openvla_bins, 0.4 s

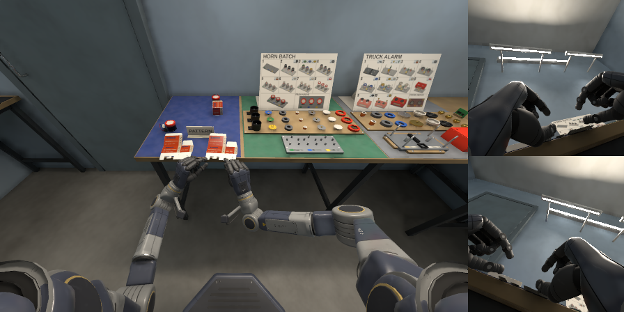R -32 28 623, -45 -64 62, 0 -69 -72, 6, tips 15 31 124, 15 62 125, 6 44 75, -10 41 66, -21 39 60. L -118 27 625, 76 -46 46, 0 70 72, 6, tips 15 -31 124, 16 -62 125, 6 -43 74, -10 -40 66, -21 -39 59. Base. Head 0 46. Camera 487, 0 -70 -72

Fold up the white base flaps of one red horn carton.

128 137 138 128 128 128 18 128 128 128 128 128 128 128 128 128 128 128 128 128 128 128 128 137 137 128 128 128 16 128 128 128 128 128 128 128 128 128 128 128 128 128 128 128 128 128 128 128 128
